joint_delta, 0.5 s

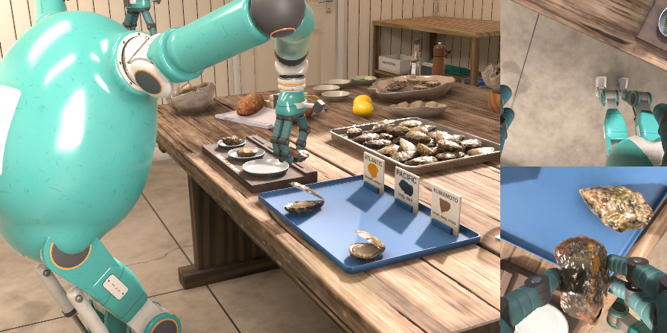R joints 55 115 -41 137 -80 68 35, 324 -360 120, -1 0 -100, -98 -19 1, 38, tips 0 -28 145, 12 27 146, -12 27 146. L joints 120 96 -60 123 -57 106 -29, 355 280 330, 0 0 -100, 0 -100 0, 126, tips 0 75 145, 12 -74 147, -12 -74 147. Torso joints 412. Base. Camera -635 -1291 531, 63 71 -31, 74 -67 -4

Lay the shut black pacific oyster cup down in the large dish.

R600287490499414658887485t500510497i500492498m500492498 L506500504498504505502500 T497 B500500500
